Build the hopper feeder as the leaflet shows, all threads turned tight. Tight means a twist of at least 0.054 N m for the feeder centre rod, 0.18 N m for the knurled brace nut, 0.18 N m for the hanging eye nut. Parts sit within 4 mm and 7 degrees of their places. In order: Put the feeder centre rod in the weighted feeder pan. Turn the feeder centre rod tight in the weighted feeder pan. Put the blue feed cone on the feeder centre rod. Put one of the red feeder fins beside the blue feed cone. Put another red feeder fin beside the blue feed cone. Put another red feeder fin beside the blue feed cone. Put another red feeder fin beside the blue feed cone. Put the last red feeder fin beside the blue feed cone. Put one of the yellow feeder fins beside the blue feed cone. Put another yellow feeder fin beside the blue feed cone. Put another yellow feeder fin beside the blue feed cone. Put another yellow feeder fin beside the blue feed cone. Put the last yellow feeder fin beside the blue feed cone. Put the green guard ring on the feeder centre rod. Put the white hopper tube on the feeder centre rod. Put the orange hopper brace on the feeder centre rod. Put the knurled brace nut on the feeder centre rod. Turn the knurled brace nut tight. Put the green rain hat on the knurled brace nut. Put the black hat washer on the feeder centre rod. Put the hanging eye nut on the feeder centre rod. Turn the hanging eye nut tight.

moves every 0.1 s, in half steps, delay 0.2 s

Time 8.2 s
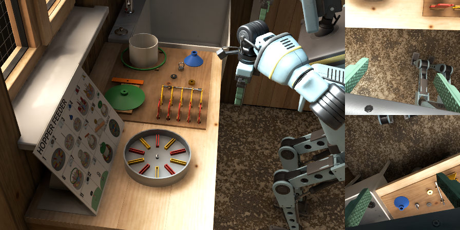C542 R595688605500600500467500406110e626662670 L563705510500600499533500595110e612668453

hold
R500496500e492506499 L500496500
R500484500e480510497 L500484500e506482502
R502470501e473506493 L502470501e509464503
R503458499e478494490 L503458499e511452504
R503448499501500503500e491474489 L503446499499500502500e513446506
R501450498e501462492 L500450500e509450505
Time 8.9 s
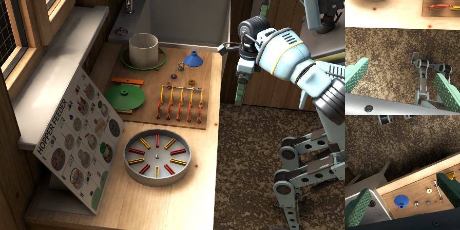C542 R595683605500600500467500406110e622663669 L564700510500600499533500595110e613664453

R502454501e506458496 L500456500e508452503
R500458500e507458498 L500458500e508452503
R500460500e507458498 L500458500502500501500e508452503
R500460500e507458498 L500460500e508452501
R500458500e509456499 L500458500e508450503
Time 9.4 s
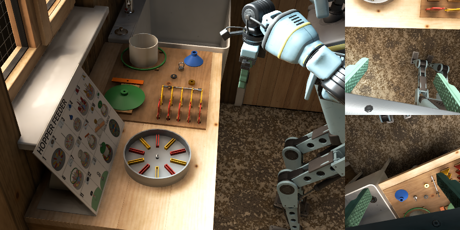C542 R596670605499600500467500406110e622654667 L564687509499600499533501595110e616650455

R500458500e509458497 L500458500e507448504
R500458500e509458497 L500458500e507448504
R500460500e509460497 L500460500e505448504
R497470501e509464499 L497468501e503448503
R496484501499500497500e506474502 L497484501499500497500e499456504
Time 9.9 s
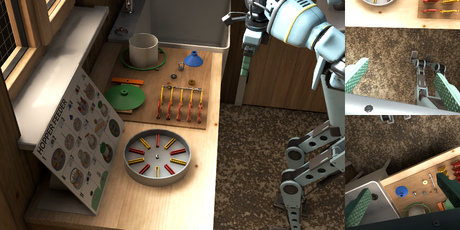C542 R596658605499600501467500406110e625642666 L564675509499600500533500595110e618637455

R495498503 L497500501
R495506503 L497506501
hold
hold
hold
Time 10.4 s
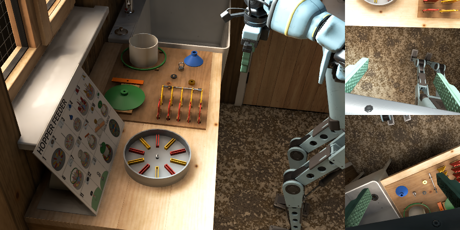C542 R594657605500600500467500406110e626637666 L563673510501600499533501595110e618628456

hold
R500498500 B501502502
B503506504
B505509507
B507513510
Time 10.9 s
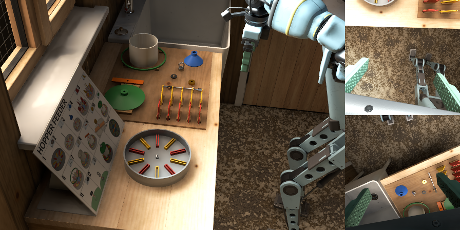C542 R594656605500600500467500405110e625637666 L563673509500600499532501595110e618629456

B509517513
B510520515
B511523518
B513526520
B515529522
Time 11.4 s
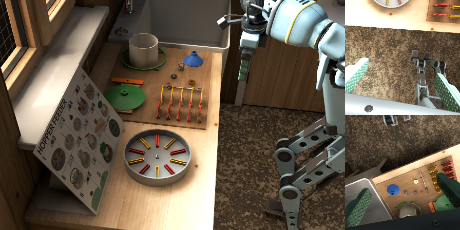C542 R586656594500600500472500404110e615637657 L559673497500600499528501596110e616628447

B516532524
B517534525
B518535527
B518536528
B518538529
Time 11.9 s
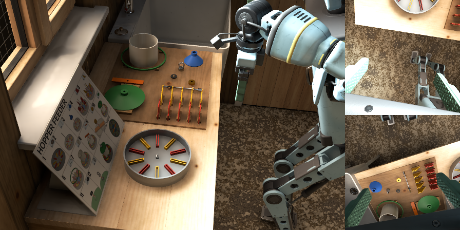C542 R571656572500600500480500402110e596637639 L553673473500600499519501598110e614629430

B519539529
B520540530
B520540530
B519539530
B519538529
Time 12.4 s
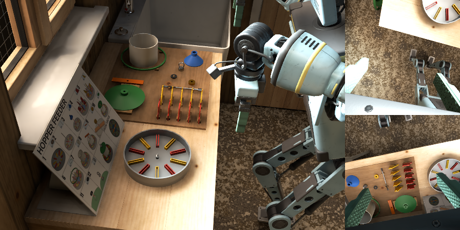C542 R555656543500600500491500400110e573637613 L548673443500600499508500600110e614629407

L502498501 B519537529
B518536528
B517535526
B516533525
B515530523
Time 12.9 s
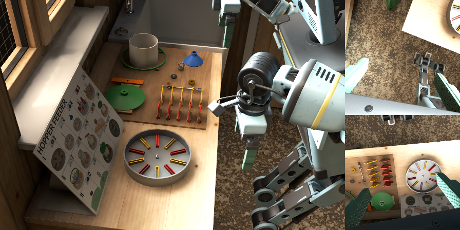C542 R543656513500600500502500400110e553637584 L547673413500600500497500600110e617629384

B514528521
B513525519
B511522517
B509518514
B508515511
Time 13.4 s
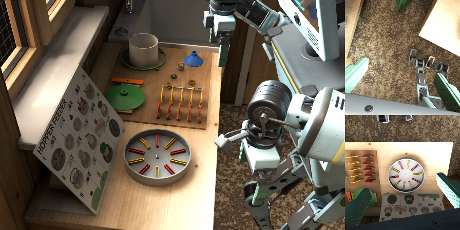C542 R536656490500600500510500401110e539637560 L548673390500600500489500599110e620629366

B506511509
B504508506
B502504503
hold
hold
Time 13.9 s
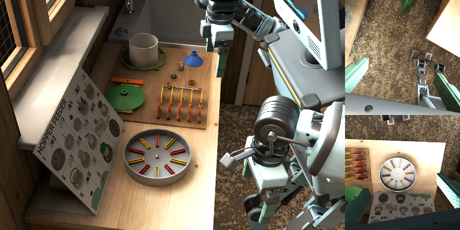C542 R534656480500600500514500401110e534637549 L549673381500600500486500599110e622629358

hold
hold
hold
hold
hold
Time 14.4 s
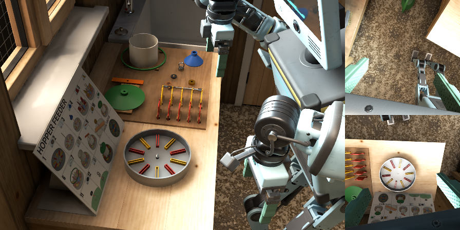C542 R534656480500600500514500401110e534637548 L549673381500600500486501599110e622628358

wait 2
R501500498
R503502497499498497500
R506502494495498496500
R507502492493498496500e501498504
R510502489494496494500e503496505
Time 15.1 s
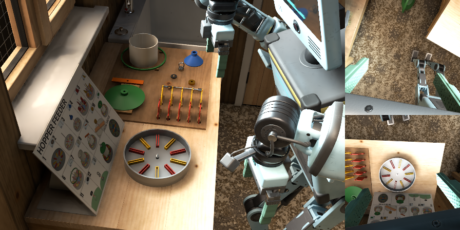C542 R534656479500600499514499401110e533637548 L549673381500600500486501599110e622628358

R513504485492494493500e501498503
R515504482490494492500e497504501
R516502482489494490500e498504506
R520502479487494487500e498504506
R522504478485494487500e499502508
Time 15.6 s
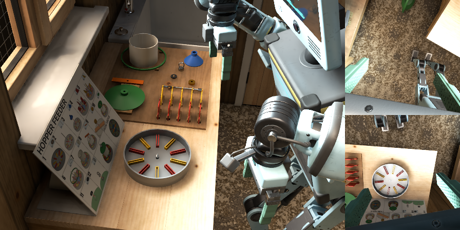C542 R537657476506600492518491402110e533637549 L549673381500600500486501599110e622629358

R525500475484494486500e499502508
R529496472480494485500e497504508
R529496470479494482500e497506509
R531492470479494480500e501500511
R532490468477494480500e499504510
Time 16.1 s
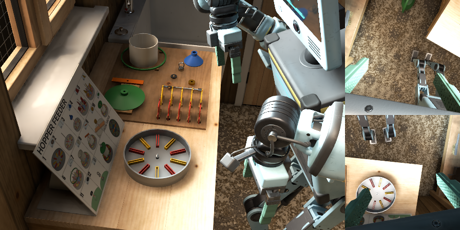C542 R544657470520596479521475406110e533638551 L549673381500600500486500599110e622629358

R534486467475496479500e497506509
R532482467474498477500e496508511
R532476467472498476500e498504512
R530472466472500476500e498506512
R529466463471502473500e498506512
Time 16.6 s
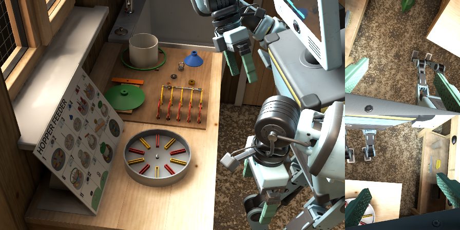C542 R552654461538583460518451415110e533639553 L549672381500600500486500599110e622628358

R525464464470504471500e497506509
R520456467470506471500e499506516
R513454467470510471500e497508514
R505450466470512471500e497508514
R498446468468516468500e499506516
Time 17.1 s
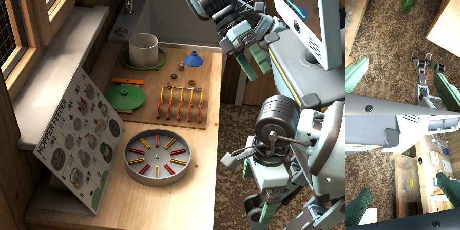C542 R560644451555558440501427431110e532640557 L549673381500600500486500599110e622628358

R487446470468518468500e499508521
R475448473471522467500e499508516
R465446473473526468500e499508516
R453450476475530466500e499508516
R441458480478534465500e499510516
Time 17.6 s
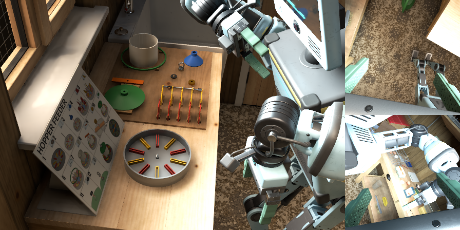C542 R558630443555521419469416456110e532642561 L549673381501600500486501599110e622629358

R429466485480538466500e499510516
R417474489482540466500e499510516
R409484495486542466500e499508515
R396502501492546461500e499512521
R391514510496548456500e500510519
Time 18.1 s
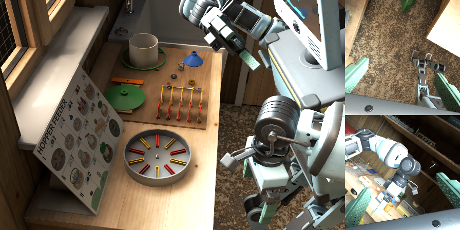C542 R541619438528490404434426489110e532644565 L549672381500600500486500599110e622628358

R387528517498548449500e499510515
R382546526501548439500e499514516
R382566532503546423500e495522515
R390580537500542407500e493522508
R409582539493536396500e492522506
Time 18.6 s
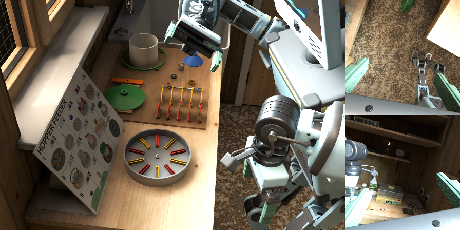C542 R511625441478486403411462526110e531647570 L549673381500600500486501599110e622629358

R429588535486532385500e491526503
R449590527478530379500e489528496
R470576520473528381500e489526494
R485568514471528387500e490526492
R494562511470526389500e490528492
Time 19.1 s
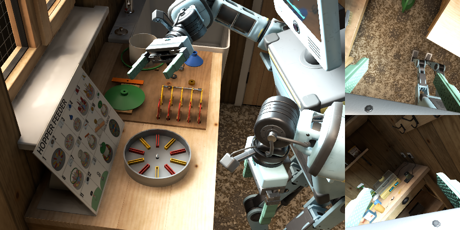C542 R489648450450519416432552552110e529655571 L549673381501600500486501599110e622629358

R504552508469526392500e492524493
R509554505473528392500
R516544503474528394500
R520540504479528394500
R524540510484528391500
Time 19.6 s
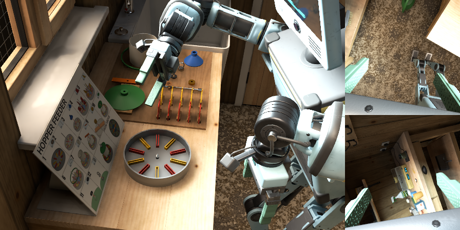C542 R488664453463545419527589536110e526662570 L549673381501600500486501599110e622628358

R528540518488528391500e497524503
R528546529497528391500e499522510
R525556557511524398500e503520522
R514580604529510425500e513512544
R496590642539490471500e523494563
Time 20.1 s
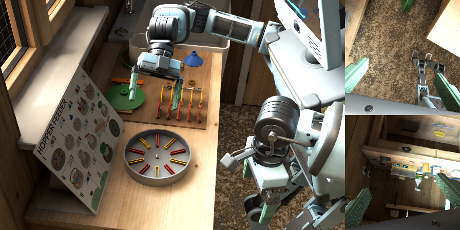C542 R494676457494558419597522508110e525670570 L549673381500600500486500599110e622628358

R487584652539474505500e527486564
R487570639533466520500e529482558
R491560626528462522500e528482549
R493548620525462521500e527484545
R497542617521462518500e528484543
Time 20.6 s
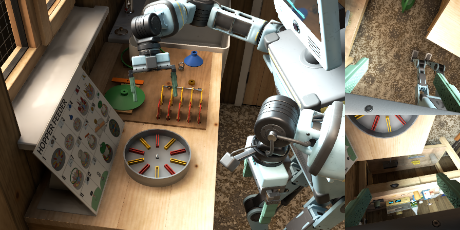C542 R494697491516579440598493517110e530669584 L549673381500600500486501599110e622629358

R502540613520462515500e528488541
R505532609518464510500e528488537
R511530605515464507500e528486535
R515528600513466504500e528494535
R518526597512466502500e527498532
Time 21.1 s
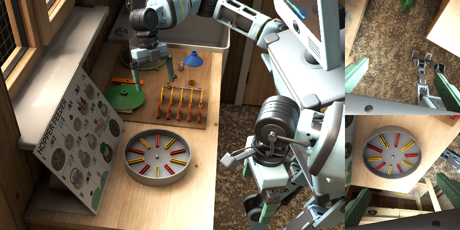C542 R494708522520591463587501549110e538666596 L549672381500600500486500599110e622628358

R522522592509466499500e528496530
R526520587506468496500e528494529
R529518582504470495500e528498529
R529514577502470494500e527498526
R530516573503472492500e522504522
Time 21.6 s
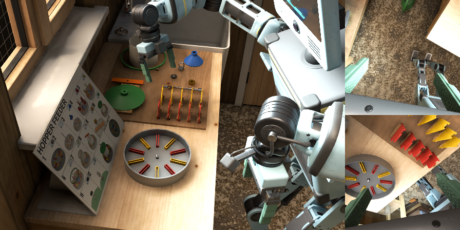C542 R499715548529593478567496574110e546665605 L549673381500600500486500599110e622629358

R530512567501474492500e526504523
R532512561499474491500e525500521
R531510557497476491500e521500518
R531510551495478490500e521506518
R531510546495480490500e521506518
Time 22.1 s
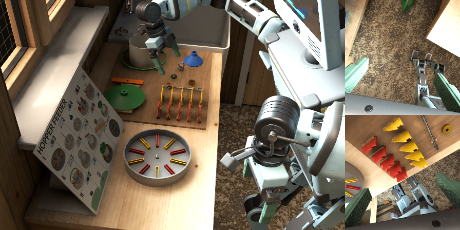C542 R508718567540591488545492589110e553665612 L549672381500600500486500599110e622628358

R530508542494482492500e520502517
R527506539494484492500
R526506534494484492500
R524506529494486492500
R523506527494488494500e513504511
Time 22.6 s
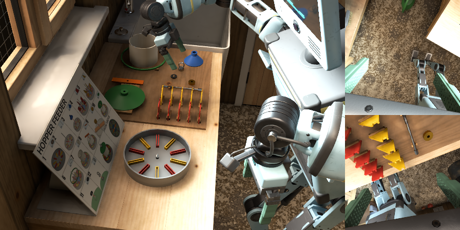C542 R516720580550586491528494596110e559666616 L549673381500600500486500599110e622629358

R520504523496488494500e512500508
R517504518496490494500e508500507
R514504515496492494500e507500504
R512502515497494497500
R509500511497496497500
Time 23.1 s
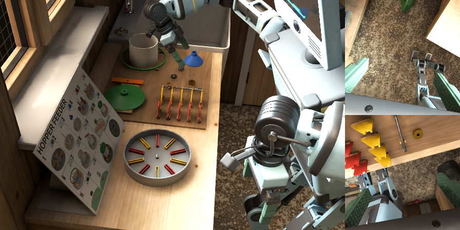C542 R522722587556583493516498599110e562668619 L549673381500600500486500599110e622628358

R506502506499496497500
R503502503
hold
hold
R500516500498500499480
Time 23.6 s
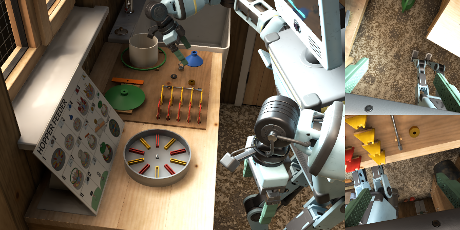C542 R524722589558581493512500599110e564668620 L549673381500600500486501599110e622628358

R500534500498500499460
R502546501500500500460
R500550500500500500460
R500556500500500500463
R500562500500500500461
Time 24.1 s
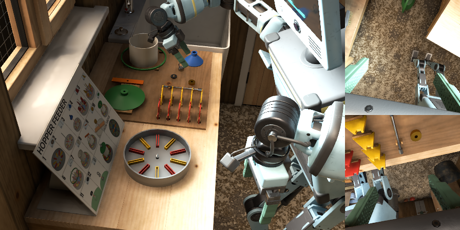C542 R524728589558581493512500599077e563670620 L549673381500600500486501599110e622628358

R500568500
R500572500500500500488
R498568499
R500556500
R500530500
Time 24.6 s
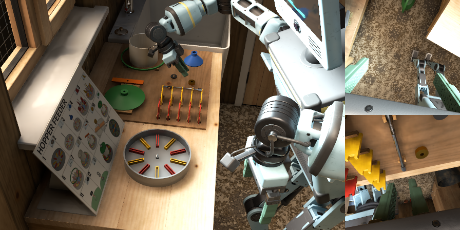C542 R524746589559580493512500599022e560675618 L549673381500600500486501599110e622628358

R500510500
hold
hold
R504510501
R509522503
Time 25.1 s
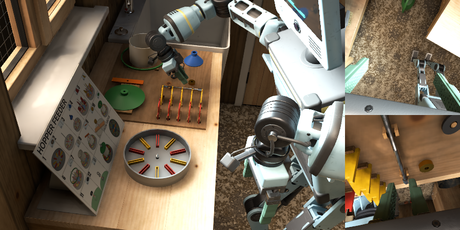C542 R524753589559580493512500599022e558677617 L549673381500600500486501599110e622628358

R508534503500502500500e505522504
R502538501e500526500
R500538500
R498530499
R500522500
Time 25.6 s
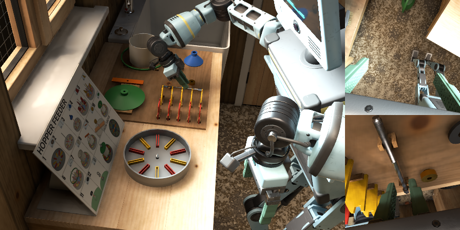C542 R525761590559580492513500599022e558681617 L549673381500600500486501599110e622629358

R500512500499500502478
hold
hold
hold
R500496500
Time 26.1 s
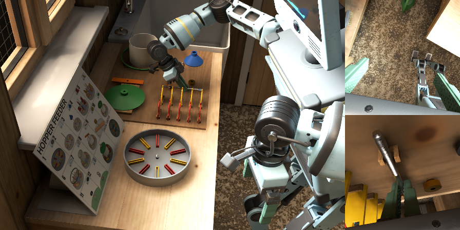C542 R525765590558581492512501599007e557683617 L549673381500600500486501599110e622628358

R500476500
R500450500
R501420498
R499400491501498503500
R487406462502494518500e518468510
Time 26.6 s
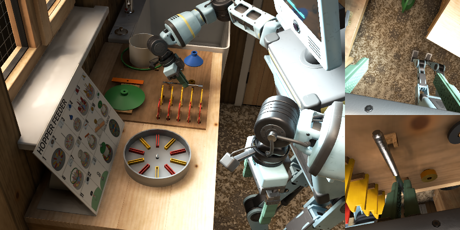C542 R525758590558581492513501599007e559682618 L549673381500600500486501599110e622628358

R476430427504490533500e508466503
R467458392505486548500
R459480372504484558500
R457490365500484563500
R455490363497484565500e458480469
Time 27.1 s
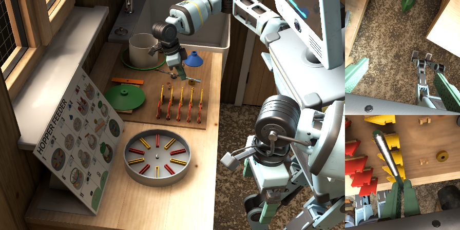C542 R520739571533595499504500600007e562674620 L549672381500600499486501599110e622628358

R454488360495484564500e445476456
R454486360494482563500e438478445
R453486358491482564500
R454488356491482564500
R455492356489482564500
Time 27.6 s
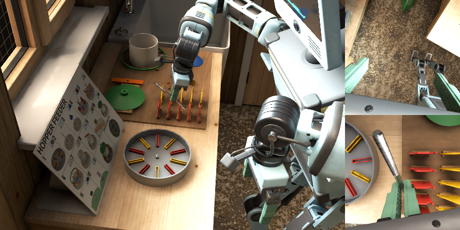C542 R508736534474597497488500599007e549669609 L549672381500600499486501599110e622628358

R458492355485482563500
R462498367485484558500e436534401
R468508388485486550500e452542412
R481528430490490530500
R491540470495496515500
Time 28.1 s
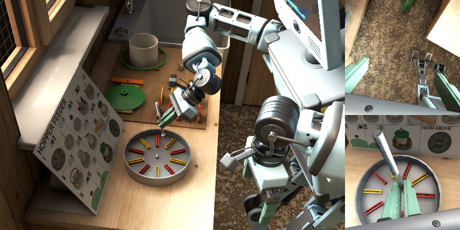C542 R497734497429567479472500596007e530672585 L549673381501600499486501599110e622628358

R496532492
R498512499
hold
hold
hold
hold
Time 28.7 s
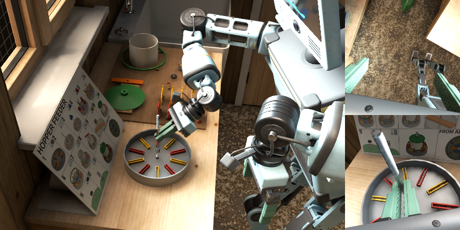C542 R495740490423559475469501595007e526681576 L549673381500600500486501599110e622628358

hold
R498500499
hold
R500500500
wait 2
R499502502
R499506502
R499510502
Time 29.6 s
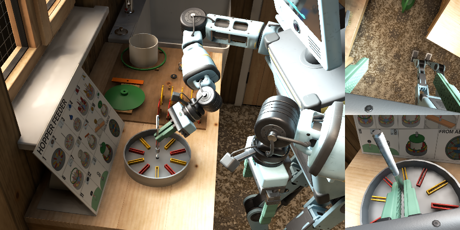C542 R495740491423559475469500595007e526681576 L549673381500600500486501599110e622628358

R499512502
R500512500
R500512500
R500510500
R500510500
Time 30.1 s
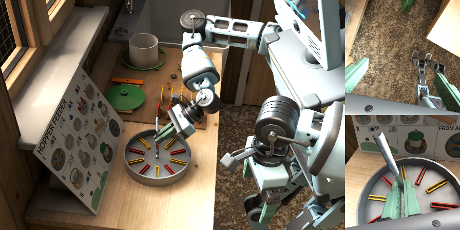C542 R495743491423559475469500595007e526682576 L549673381500600500486501599110e622628358

R500510500
R500510500
R500500500
R497500501
hold
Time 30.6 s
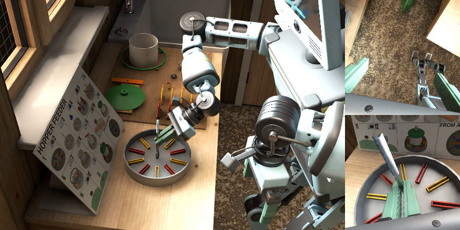C542 R495745491423559475469500595006e526684576 L550673381500600500486500599110e622628358

hold
hold
hold
R497500501500500500521
hold
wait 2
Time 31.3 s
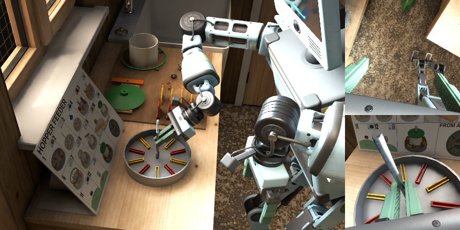C542 R495745491423558475469500595018e526684576 L549673381500600500486501599110e622628358

hold
R500486500501500496500
R500470500502500494500
R501454498503500491500
R503446499506500483500
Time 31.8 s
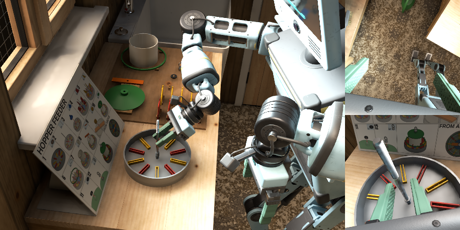C542 R495743491424560475469500595028e526683576 L549673381500600500486501599110e622628358

R500448500510500470500
R499456502512500458500
R500464500515500448500
R504470501517500444500
R507474498518492447500
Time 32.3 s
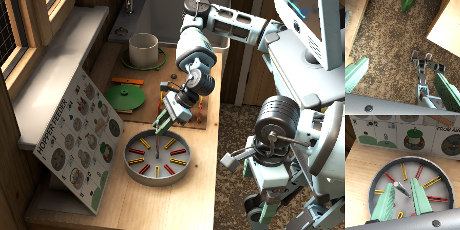C542 R495730491442579481469500595028e527669577 L549673381500600500486501599110e622628358

R507478498518480451500
R505488497515466461500
R504498499514454471500
R504504501514448477500
R502504501515446482500
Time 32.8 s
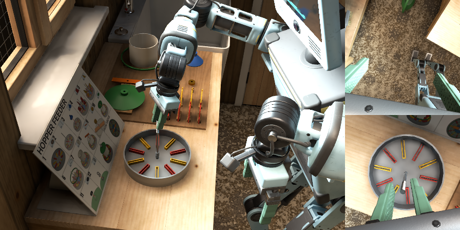C542 R496725491483598491453500588028e526663571 L549673381500600500486501599110e622628358

R499502502513452485500e493500470
R499502502512460489500
R499500502508476494500
R502502501503490499500
R500500500500498500500
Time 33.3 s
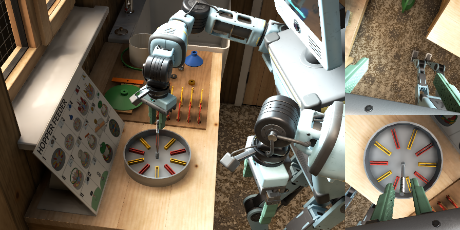C542 R496725491500600499420501560028e524664564 L549673381500600500486501599110e622628358

hold
R500500500500500500489
hold
R501500503500500500480
hold
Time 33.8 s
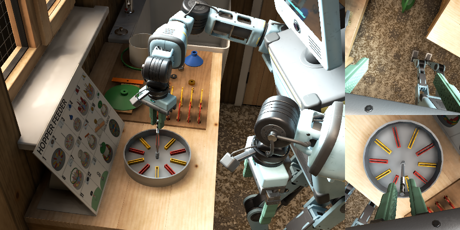C542 R496725491501600500419501559017e524665563 L549673381500600500486501599110e622628358

hold
hold
R499500502500502500500
R499500502500536500500
R499502502500582500500e502490501
R499502502501610498500
